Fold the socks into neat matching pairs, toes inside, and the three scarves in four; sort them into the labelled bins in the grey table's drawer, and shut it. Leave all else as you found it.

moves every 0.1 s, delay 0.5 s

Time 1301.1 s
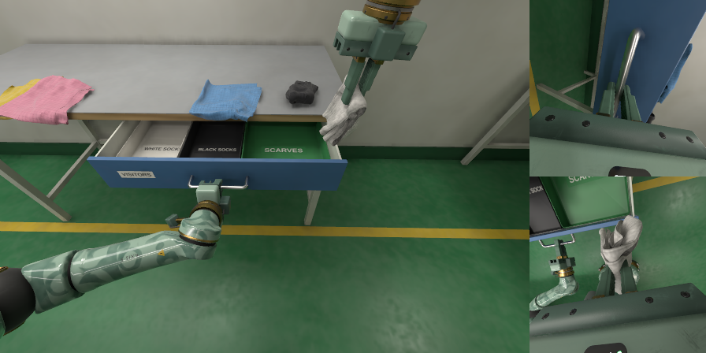C547 R537552340495600499600505503011e587505285 L464618344500537593500407537011e398589264 E500548

hold
hold
hold
L502499494
L502499492
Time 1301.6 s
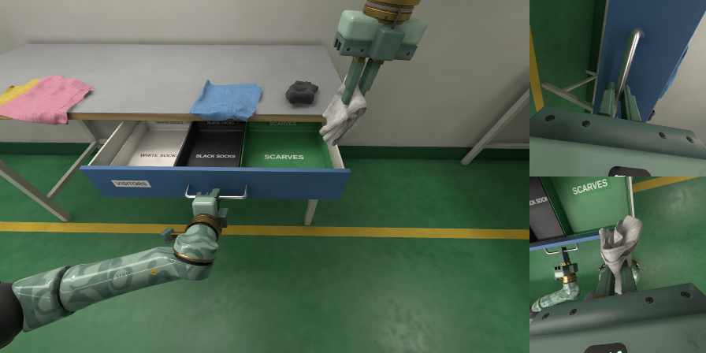C547 R537552340495600499600505503011e587505285 L464618337500537593500407537011e396591261 E500548

L502499490
L501499489
L501499489
L502499490
L502499490
L502499489
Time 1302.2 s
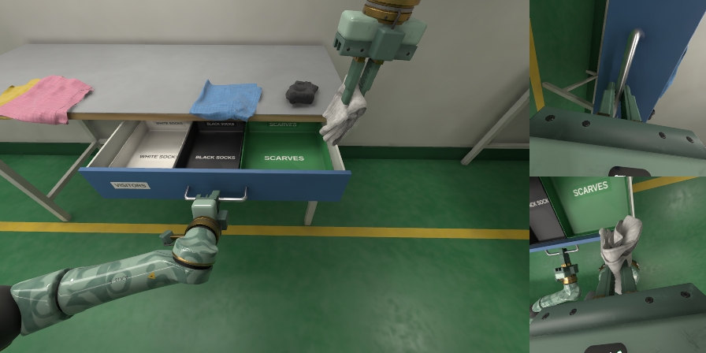C547 R537552340495600499600505503011e587505285 L464618335500537593500407537011e396592260 E500548

L502499489
L502499490
L502499490
L502499489
L502499489
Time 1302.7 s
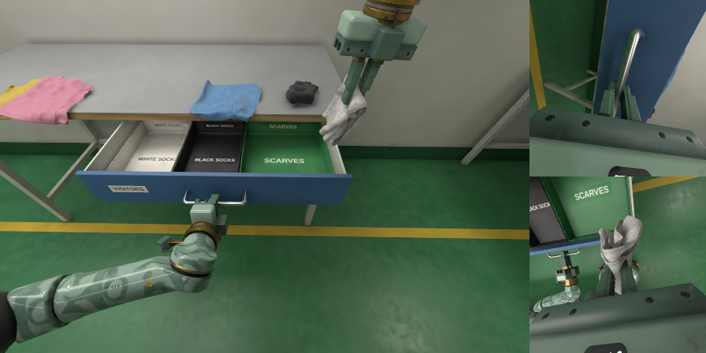C547 R537552340495600499600505503011e587505285 L464618332500537593501407537011e395593258 E500548

L502499489
L502499490
L502499490
L502499489
L502499489
